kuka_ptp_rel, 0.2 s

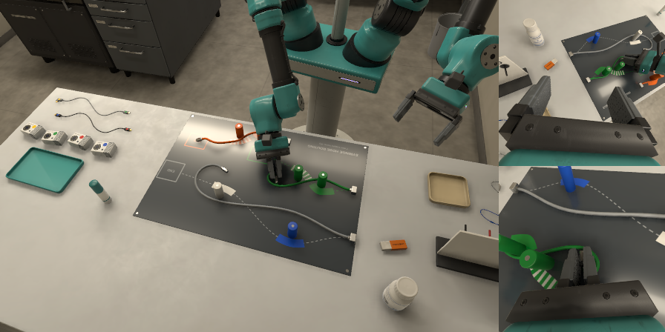R joints -23 58 93 7 -15 152, 750 80 23, 66 47 -59, 58 -81 0, 9. L joints 18 14 122 -87 -18 -136, 622 383 229, 73 -31 -60, -39 -92 -1, 94. Camera 1235 320 801, -49 -33 -80, -47 88 -8

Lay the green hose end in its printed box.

R: PTP_REL {A1 -0.10, A2 -0.88, A3 -0.01, A4 -1.14, A5 1.65, A6 0.50}
R: GRIP(0.0)
